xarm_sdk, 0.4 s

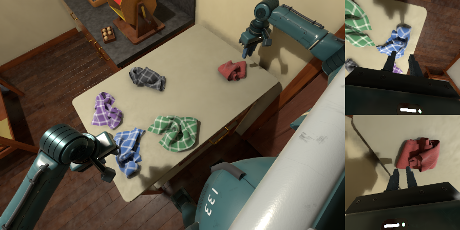R 472 -487 917, 0 0 -100, 19 98 0, 20. L 377 232 1014, 10 0 -99, 0 100 0, 35. Base. Camera 153 85 1505, 41 -17 -90, -56 -83 -9
right.set_servo_cartesian([472.2, -487.2, 917.5, 179.8, -0.3, 168.9])
right.set_gripper_position(152)
left.set_servo_cartesian([376.7, 232.2, 1014.1, 179.9, 5.9, -179.9])
left.set_gripper_position(267)
base.move(0.0, 0.0, 0.0)

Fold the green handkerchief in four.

right.set_servo_cartesian([469.0, -464.0, 931.6, 179.7, -0.3, 169.9])
right.set_gripper_position(176)
left.set_servo_cartesian([376.8, 232.2, 1014.1, 179.9, 5.9, -179.9])
base.move(0.1, -0.1, 0.0)
